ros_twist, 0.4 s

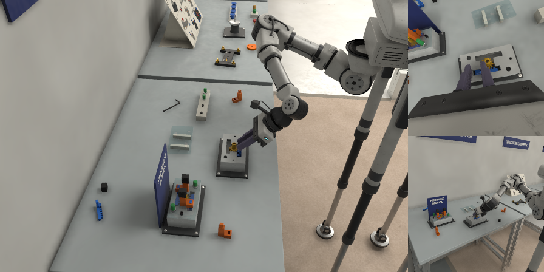R 607 259 97, 69 8 -72, 10 -99 -1, 22. Base. Camera 535 1239 952, 15 -75 -64, -98 -20 0

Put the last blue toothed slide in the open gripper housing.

twist: {linear: {x: -0.001, y: -0.001, z: 0.029}, angular: {x: 0.00, y: 0.00, z: 0.00}}
gripper: {position: 0.022}
cmd_vel: {linear: {x: 0.000, y: 0.000}, angular: {z: 0.000}}
